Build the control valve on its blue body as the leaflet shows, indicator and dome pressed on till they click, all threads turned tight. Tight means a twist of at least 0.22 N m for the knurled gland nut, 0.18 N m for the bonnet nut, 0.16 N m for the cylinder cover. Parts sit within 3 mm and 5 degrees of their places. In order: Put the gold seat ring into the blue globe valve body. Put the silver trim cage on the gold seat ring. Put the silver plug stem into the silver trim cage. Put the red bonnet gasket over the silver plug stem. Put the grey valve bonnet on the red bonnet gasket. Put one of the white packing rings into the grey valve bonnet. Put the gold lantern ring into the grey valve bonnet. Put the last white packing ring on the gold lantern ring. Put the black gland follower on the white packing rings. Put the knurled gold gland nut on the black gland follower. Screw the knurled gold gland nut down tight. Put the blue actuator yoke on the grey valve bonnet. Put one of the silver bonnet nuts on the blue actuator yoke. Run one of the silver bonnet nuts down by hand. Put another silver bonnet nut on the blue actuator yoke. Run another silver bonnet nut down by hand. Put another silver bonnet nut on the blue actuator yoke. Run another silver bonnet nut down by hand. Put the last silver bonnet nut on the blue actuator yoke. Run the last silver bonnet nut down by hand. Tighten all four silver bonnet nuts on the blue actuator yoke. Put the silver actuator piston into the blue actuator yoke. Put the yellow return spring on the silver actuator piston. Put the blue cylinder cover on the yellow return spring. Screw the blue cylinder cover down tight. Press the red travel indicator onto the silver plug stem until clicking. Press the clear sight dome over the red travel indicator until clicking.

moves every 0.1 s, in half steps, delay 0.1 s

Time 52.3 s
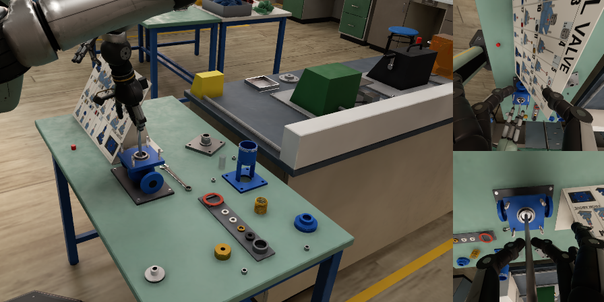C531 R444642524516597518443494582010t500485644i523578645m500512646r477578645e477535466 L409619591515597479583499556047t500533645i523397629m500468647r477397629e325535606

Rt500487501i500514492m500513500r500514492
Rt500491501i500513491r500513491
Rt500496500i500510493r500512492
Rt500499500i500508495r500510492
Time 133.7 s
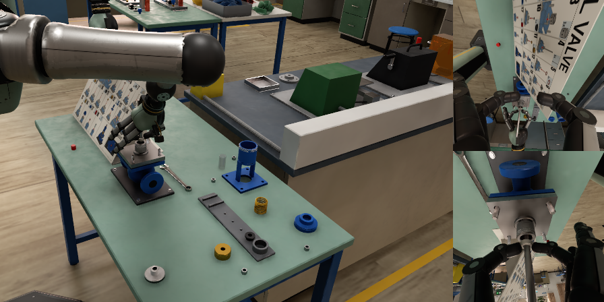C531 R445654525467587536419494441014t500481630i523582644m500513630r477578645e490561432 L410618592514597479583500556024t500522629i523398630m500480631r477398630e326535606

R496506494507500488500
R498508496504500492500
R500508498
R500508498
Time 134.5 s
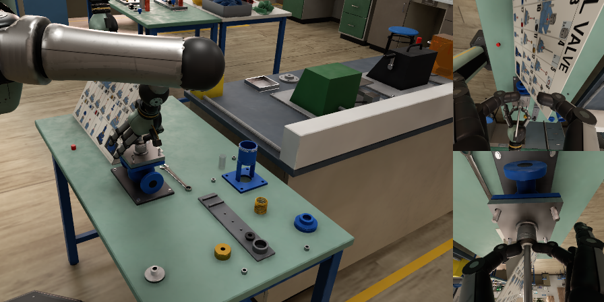C531 R445657525473587541419503441014t500481629i523582644m500513631r477578645e490563432 L410618592514597479583500556024t500522629i523398630m500480631r477398630e326535606

Rt500500501m500499500
Rt500499500m500501500
hold
Rt500498500m500502500
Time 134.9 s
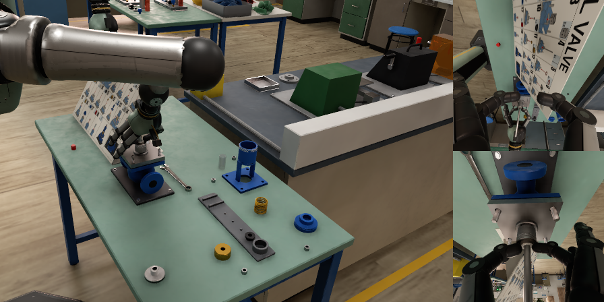C531 R445657525473587541419503441015t500481630i523582644m500513631r477578645e490563432 L410618592514597479583500556024t500522629i523398630m500480631r477398630e326535606

Rt500497500m500502500
Rt500493500i500501499m500507500r500502499
Rt500490500i500511493m500512500r500512494
Ri500513492m500513500r500517491
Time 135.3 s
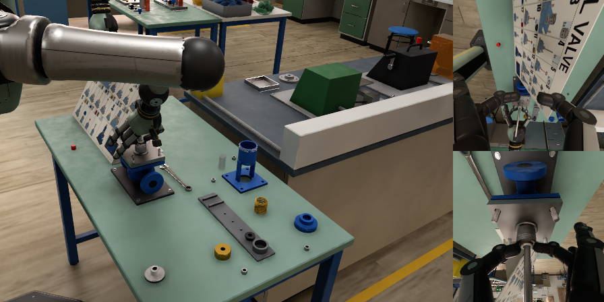C531 R444657525473587541419503441021t500478629i523582644m500516630r477578645e490563432 L410618592514597479583500556024t500522629i523398630m500480631r477398630e326535606

Rt500492500i500513491m500507500r500514492
Rt500499500i500512491m500501500r500513491
Rt500503500i500509493m500498500r500510492
Rt500505500
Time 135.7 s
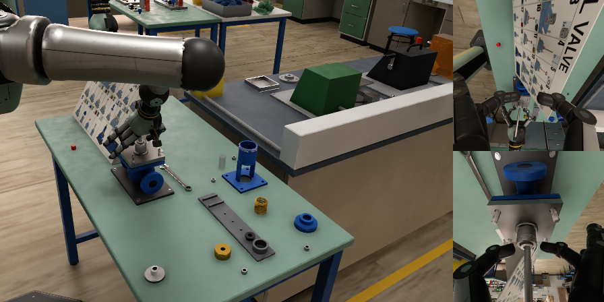C531 R445657525473587540419503441037t500471628i523597634m500525630r477596635e490563432 L410618592514597479583500556024t500522629i523398630m500480631r477398630e326535606

Ri500503497
Rm500499500r500502498
Ri500501499
Ri500504496r500501499
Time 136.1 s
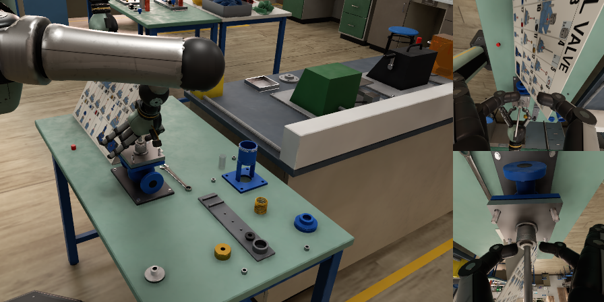C531 R445657525473587541419503441031t500475629i523599632m500523630r477602630e490563432 L410618592514597479583500556024t500522629i523398630m500480631r477398630e326535606

R509488486t500497500i500504496m500503500
R524472465
R539466446500508500500i500504496
R549470434500522500500i500504496e496480414
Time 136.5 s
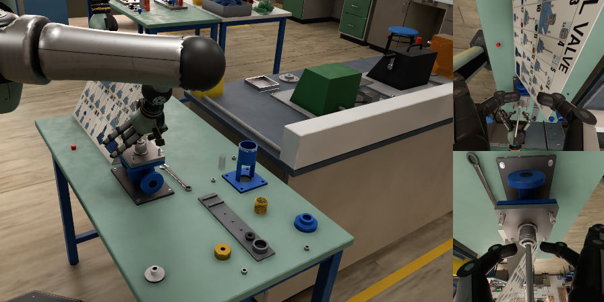C531 R448653521474587541419503442035t500473629i523599632m500525630r477602629e491561427 L410618592514597479583500556024t500522629i523398630m500480631r477398630e326535606

R559488431500540502500i500504496e491494405
R571508433500558502500e484508407 Le506498500
R577526436500568502500e482518415
R581536442502572502500e479522429
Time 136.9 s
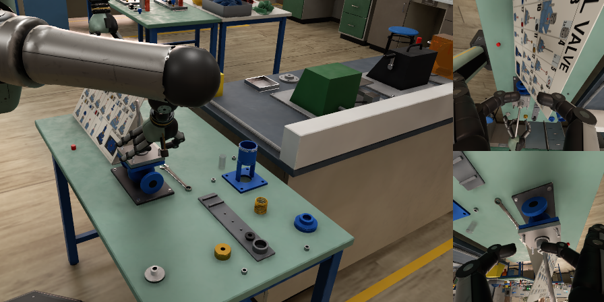C531 R463653506488587547404502473036t500472629i523599632m500526630r477602629e489559407 L410618591514597479583500556024t500522629i523398630m500480631r477398630e326535606

R581542446502572502500
R581546446500574502500
R579546446500574502500
R581542448502574500500
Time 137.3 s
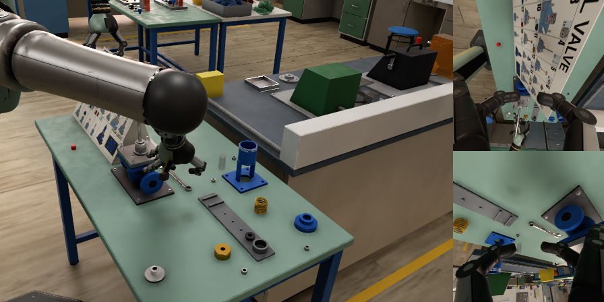C531 R482662495513587547404499528037t500472629i523599632m500526630r477602629e484565394 L410618591514597479583500556024t500522629i523398630m500480631r477398630e326535606

R581540448502572500500
R581540444502572500500e500516504
R581538446502572498500e505516512
R581534446502572498500e507518522
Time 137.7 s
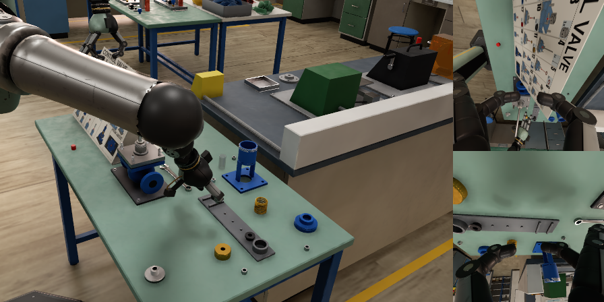C531 R501672483536587534434497575037t500472629i523599632m500526630r477602629e483569391 L410618591514597479583500556024t500522629i523398630m500480631r477398630e326535606

R581532446502572500500e509520528
R581532446504570498500e508520534
R573528449502564498500
R562522457502556498500
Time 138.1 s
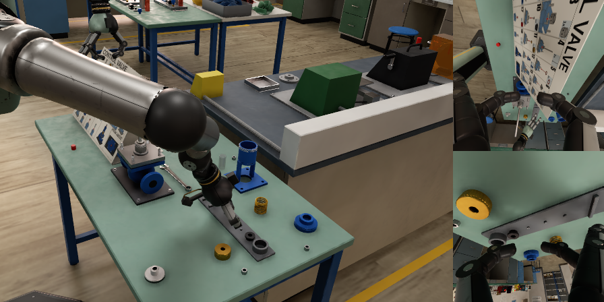C531 R520679471549586513482495598037t500472629i523599632m500526630r477602629e484573396 L410618591514597479583500556024t500522629i523398630m500480631r477398630e326535606

R546516468502542500500
R527508479500526500500
R513502487500514500500
R504500494
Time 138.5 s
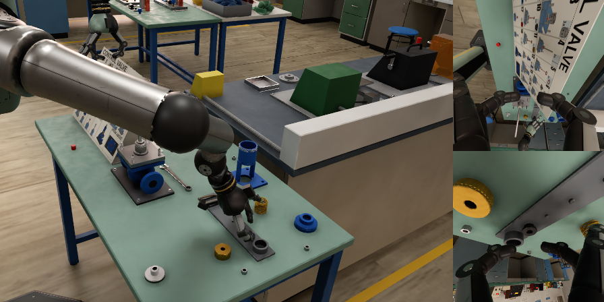C531 R529683465550587500509494599037t500472629i523599632m500526630r477602629e485577401 L410618591514597479583500556024t500522629i523398630m500480631r477398630e326535606

hold
R498498500
hold
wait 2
R498514506
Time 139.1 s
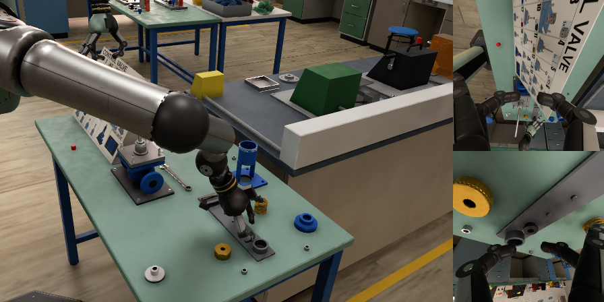C531 R529683465550587500510494599037t500472629i523599632m500526630r477602629e485577401 L410618591514597479583500556024t500522629i523398630m500480631r477398630e326535606

R495530512
R496532508498500500500
R498522504
R498512500
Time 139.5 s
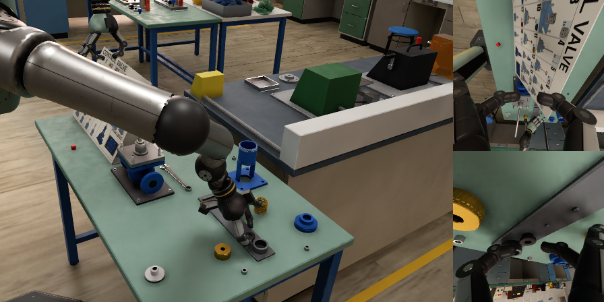C531 R529689467550587499511495599037t500472629i523599632m500526630r477602629e485580404 L410618591514597479583500556024t500522629i523398630m500480631r477398630e326535606

R498506498
hold
hold
hold
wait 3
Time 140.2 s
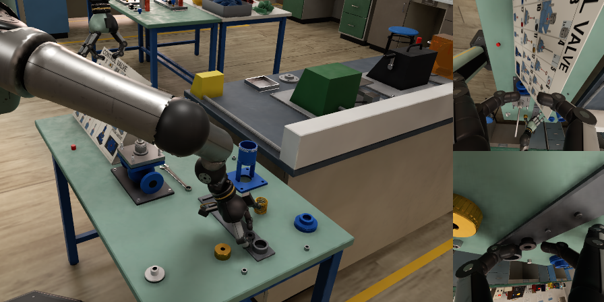C531 R529690467550587499510495599036t500472629i523599632m500526630r477602629e485581405 L410618591514597479583500556024t500522629i523398630m500480631r477398630e326535606

hold
Rt500504500i500503497m500497500
Rt500505500m500495500
Rt500505500
Rm500495500
R498498500t500502500m500495500
Rt500502500m500495500
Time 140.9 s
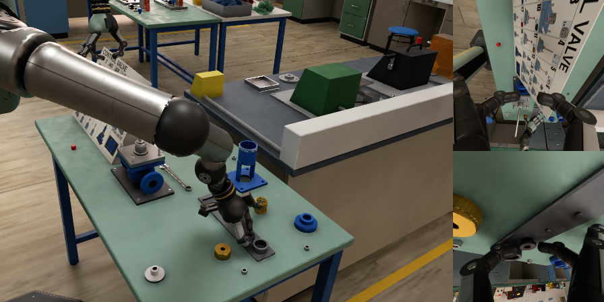C531 R529690467550587499511495599026t500477629i523598633m500521630r477602629e485581405 L410618591514597479583500556024t500522629i523398630m500480631r477398630e326535606

Rt500503500m500495500
Rt500504500m500495500
Rt500500499m500498499
Rt500502498i500501499m500496497r500495504
R500498498i500498501r500494505
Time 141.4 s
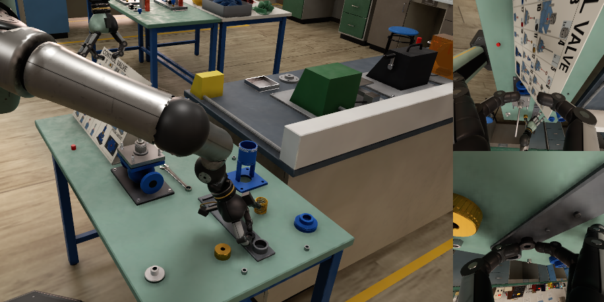C531 R529690467550586499510495599022t500478629i523598633m500517631r477602629e485581405 L410618591514597479583500556024t500522629i523398630m500480631r477398630e326535606

R500494498t500504499i500497503m500495498r500494505e504492504
R500484500i500497503m500494498r500494505
R498476500t500503499m500496499r500494505
R498474498t500502499m500497499r500493505
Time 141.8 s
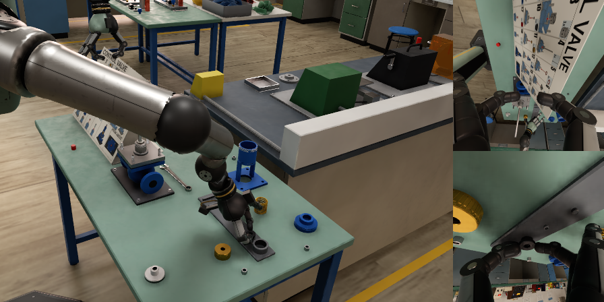C531 R529688467550587499510495599021t500478629i523594636m500517630r477595635e486580405 L410618591514597479583500556024t500522629i523398630m500480631r477398630e326535606

R498482498i500501499r500496503
R498490500i500503498r500499500
Rr500499500
hold
